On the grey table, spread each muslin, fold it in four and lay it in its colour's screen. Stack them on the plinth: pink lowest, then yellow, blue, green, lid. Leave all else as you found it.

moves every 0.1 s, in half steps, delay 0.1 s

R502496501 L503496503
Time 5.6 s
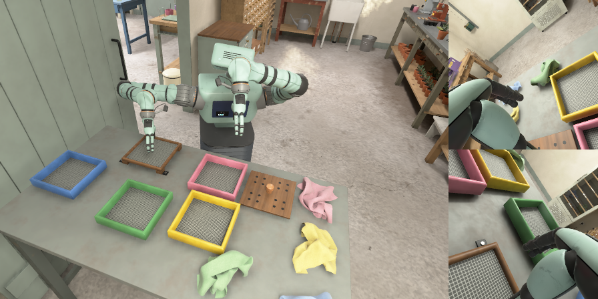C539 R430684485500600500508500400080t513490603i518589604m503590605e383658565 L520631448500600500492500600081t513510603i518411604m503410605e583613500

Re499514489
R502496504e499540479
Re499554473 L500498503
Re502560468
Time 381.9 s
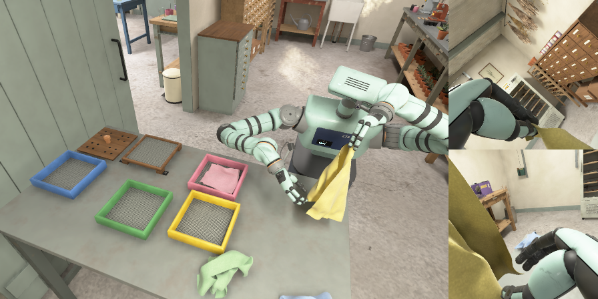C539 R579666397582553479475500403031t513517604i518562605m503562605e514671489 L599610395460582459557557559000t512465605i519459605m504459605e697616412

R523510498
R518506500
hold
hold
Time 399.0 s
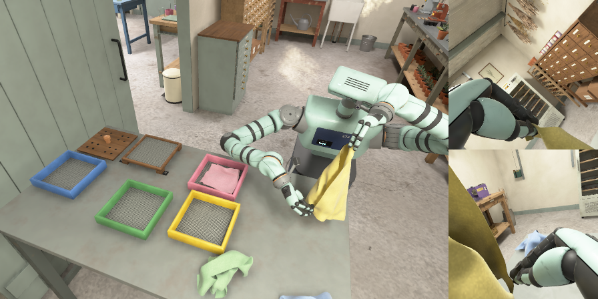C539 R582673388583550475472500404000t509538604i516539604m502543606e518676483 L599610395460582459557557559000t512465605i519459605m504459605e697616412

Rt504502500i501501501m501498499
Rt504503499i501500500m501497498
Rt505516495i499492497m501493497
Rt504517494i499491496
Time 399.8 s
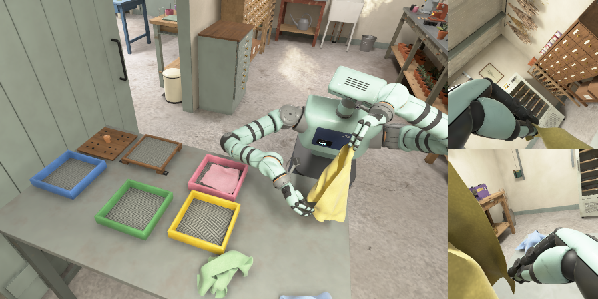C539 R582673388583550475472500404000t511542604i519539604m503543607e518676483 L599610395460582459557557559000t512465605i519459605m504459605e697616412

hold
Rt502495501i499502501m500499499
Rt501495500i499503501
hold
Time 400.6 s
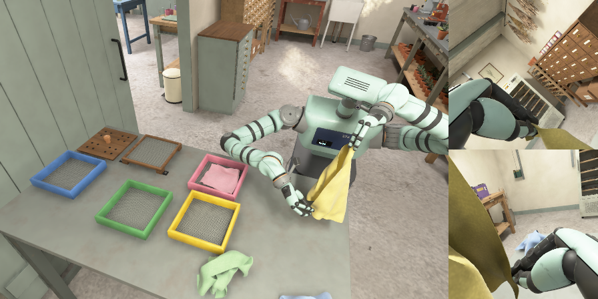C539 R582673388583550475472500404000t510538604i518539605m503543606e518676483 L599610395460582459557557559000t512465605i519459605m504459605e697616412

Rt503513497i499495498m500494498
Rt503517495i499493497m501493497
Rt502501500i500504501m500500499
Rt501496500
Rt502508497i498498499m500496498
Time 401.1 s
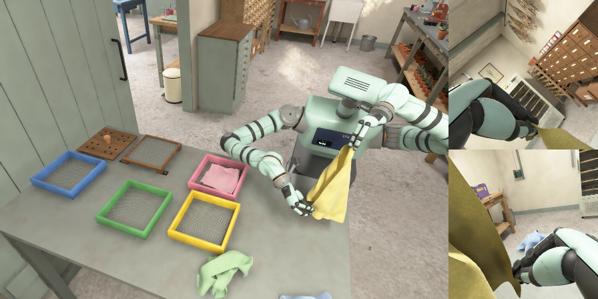C539 R582673388583550475472500404000t511541604i520538604m503543606e518676483 L599610395460582459557557559000t512465605i519459605m504459605e697616412

Rt503514495i499493497m501493497
Rt504516495i499493497
Rt502496500i500504501m501499499
Rt502504499i498500500m501496498
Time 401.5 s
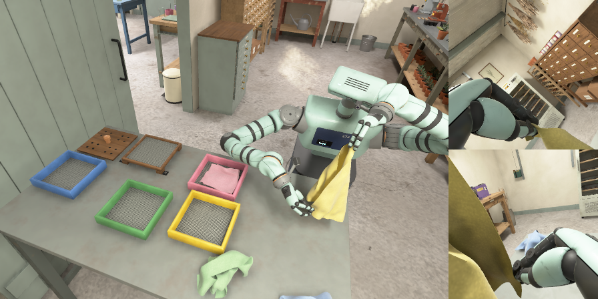C539 R582673388583550475472500404000t511541604i520537604m502543606e518676483 L599610395460582459557557559000t512465605i519459605m504459605e697616412

Rt502510496i498497498m501495497
Rt504515495i498493497m501493497
hold
Rt504513495
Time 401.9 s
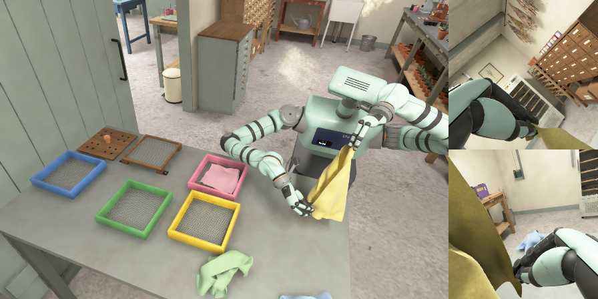C539 R582673388583550475472500404000t510542603i518538604m503544606e518676483 L599610395460582459557557559000t512465605i519459605m504459605e697616412

hold
Rm501493496
hold
Rt502498501i500503501m500499499
Rt502495501i499503501
Rm501498499
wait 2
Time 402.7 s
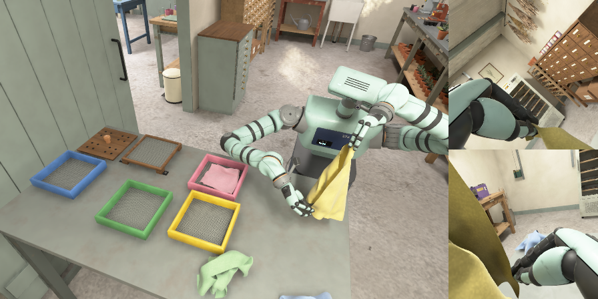C539 R582673388583550475472500404000t510540604i518540605m503544607e518676483 L599610395460582459557557559000t512465605i519459605m504459605e697616412

Rt503501500i500499500m500497498
Rm500496498
hold
Rt502498500i501502501m500498499
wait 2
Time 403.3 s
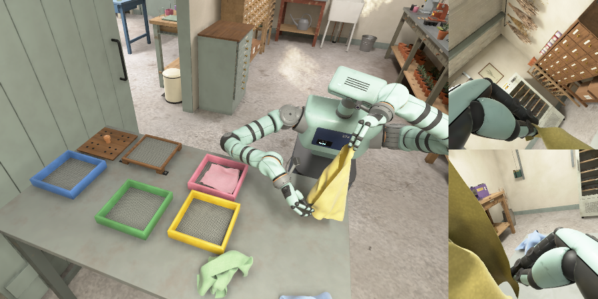C539 R582673388583550475472500404000t510539604i518540605m503544606e518676483 L599610395460582459557557559000t512465605i519459605m504459605e697616412

Rt501497500
Rt501498500
hold
R502496501499502502500t501498501i501503501m500500499
R496496505499504502500t501490501i501510502m499507500
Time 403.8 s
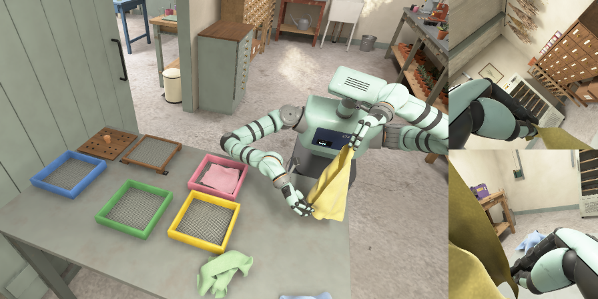C539 R582673388583550475471500404000t510538603i519540605m503543606e518676483 L599610395460582459557557559000t512465605i519459605m504459605e697616412

R488496508500504500500t501480501i503520502m500516500
R481496510500506500500t501478501i501521501m500517501
R480494512500508500500t500483500i500517500m501513500
R477494512500510500500t501491500i499510499m501508500
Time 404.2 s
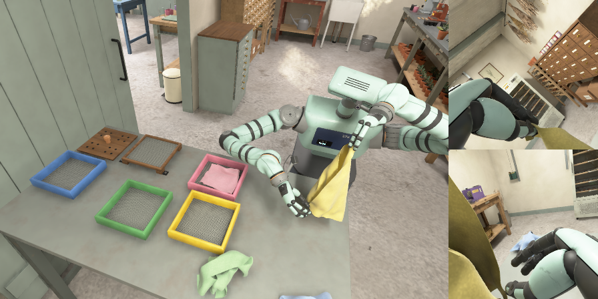C539 R578673390582550471467500406029t511518604i520560607m503560606e516675486 L599610395460582459557557559000t512465605i519459605m504459605e697616412

R477494512500510500500i498504499m501504499
R478494511502508501500
R481496510502508501500i499500499
R485496509500506500500t501500500
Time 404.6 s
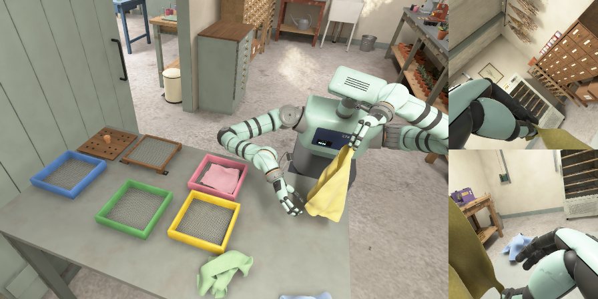C539 R573672392579550465460500408037t512514604i518564606m503564605e514674491 L599610395460582459557557559000t512465605i519459605m504459605e697616412

R491496505500504500500
R497496503
hold
hold
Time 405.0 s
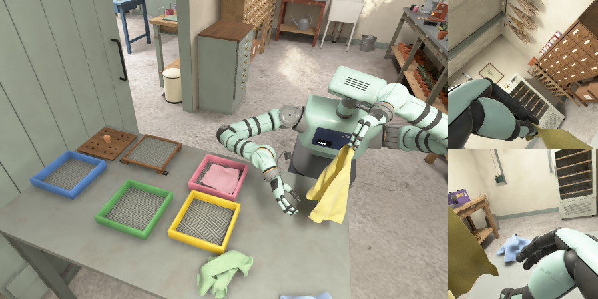C539 R571672392579550464458500409037t512514604i518564606m503564605e514673492 L599610395460582459557557559000t512465605i519459605m504459605e697616412

hold
hold
hold
hold
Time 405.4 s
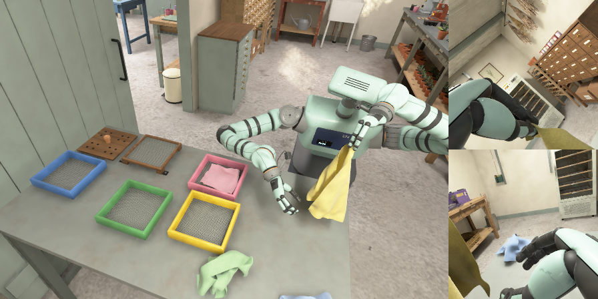C539 R571672392579550464458500409037t513514604i518564606m503564605e514673492 L599610395460582459557557559000t512465605i519459605m504459605e697616412

hold
hold
hold
hold
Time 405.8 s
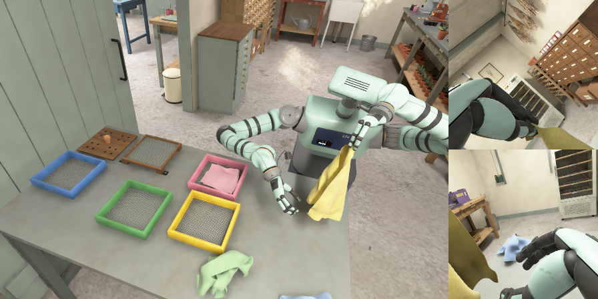C539 R571672392579550464458500409037t513514604i518564606m503564605e514673492 L599610395460582459557557559000t512465605i519459605m504459605e697616412

hold
hold
hold
hold
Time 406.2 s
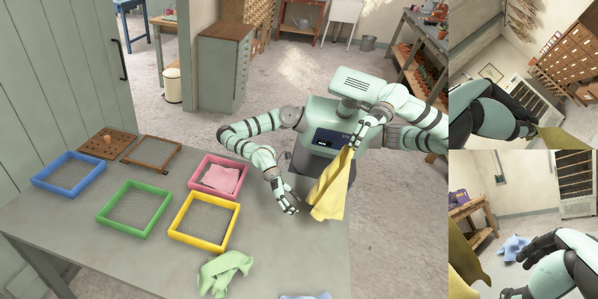C539 R571672392579550464458500409037t513514604i518564606m503564605e514673492 L599610395460582459557557559000t512465605i519459605m504459605e697616412

hold
hold
hold
hold
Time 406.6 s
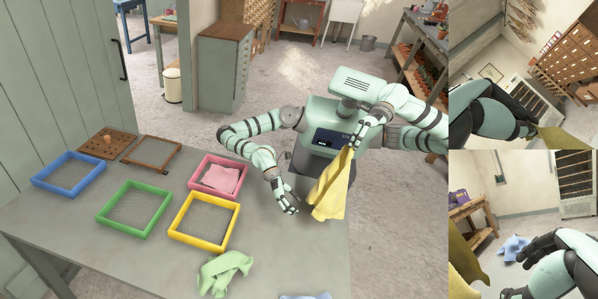C539 R571672392579550464458500409037t513514604i518564606m503564605e514673492 L599610395460582459557557559000t512465605i519459605m504459605e697616412

hold
hold
hold
hold
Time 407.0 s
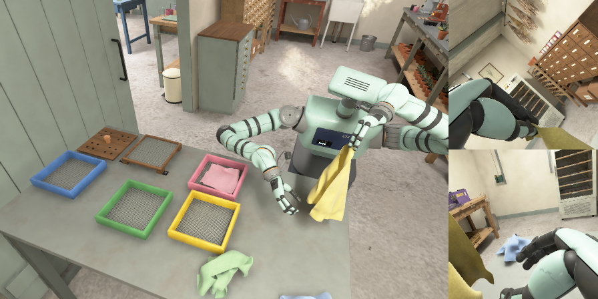C539 R571672392579550464458500409037t513514604i518564606m503564605e514673492 L599610395460582459557557559000t512465605i519459605m504459605e697616412

hold
hold
hold
hold
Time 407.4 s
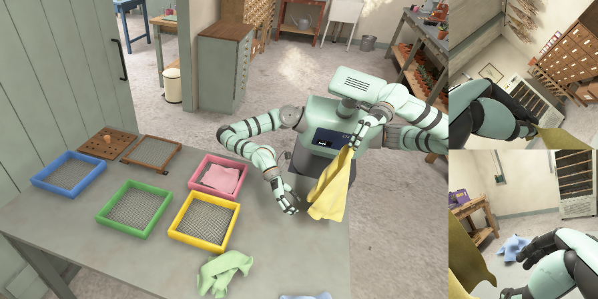C539 R571672392579550464458500409037t513514604i518564606m503564605e514673492 L599610395460582459557557559000t512465605i519459605m504459605e697616412

hold
hold
hold
hold
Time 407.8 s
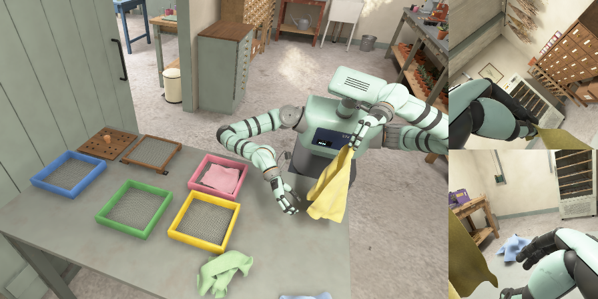C539 R571672392579550464458500409037t513514604i518564606m503564605e514673492 L599610395460582459557557559000t512465605i519459605m504459605e697616412

hold
hold
hold
hold
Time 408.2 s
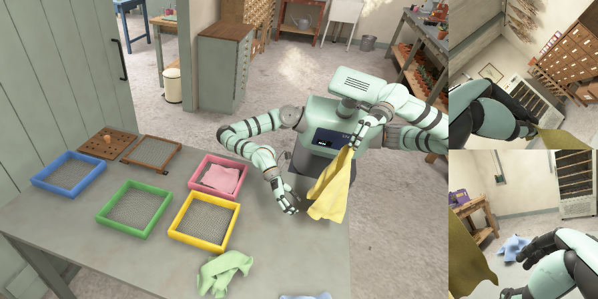C539 R571672392579550464458500409037t513514604i518564606m503564605e514673492 L599610395460582459557557559000t512465605i519459605m504459605e697616412

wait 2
R506492502t500503500i499496500m500496500
R512486502t500502500i499498500m500499500
R520480501t501507499i499495499m500497499
R524476502t500503500i500498500m500498500
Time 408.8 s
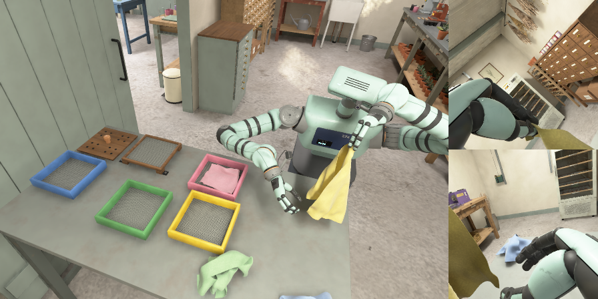C539 R572671392579550464458500409033t513516604i518562606m504562605e514673491 L598610395460582459557557559000t512465605i519459605m504459605e697616412

R523478500t500503500i500496500m500498500
R523482500497500500500t500499500i501500500
R524490499t500502500i500498500m500499500
R523496498t500500501i500501500
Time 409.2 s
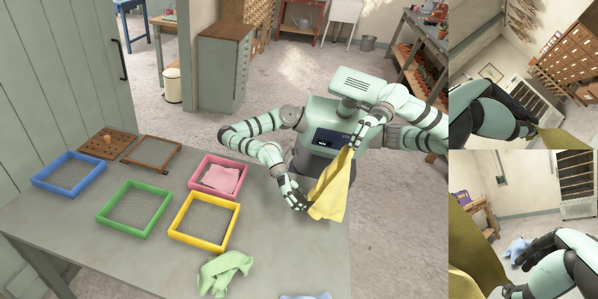C539 R577667392579550464458499409027t513519604i518559605m504560605e515672488 L599610395460582459557557559000t512465605i519459605m504459605e697616412

R521500496
R521502496t500499500
R517500498
R511498499
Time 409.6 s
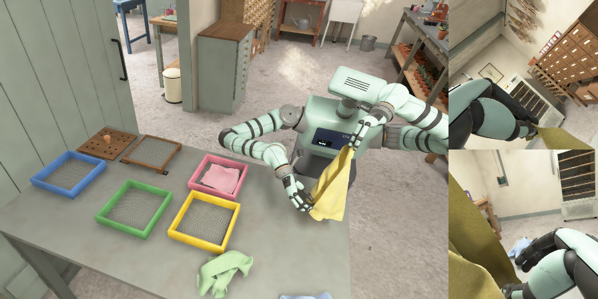C539 R581668391579550464458499409027t513519605i518559605m504559605e516673485 L599610395460582459557557559000t512465605i519459605m504459605e697616412

R507498501
hold
hold
hold
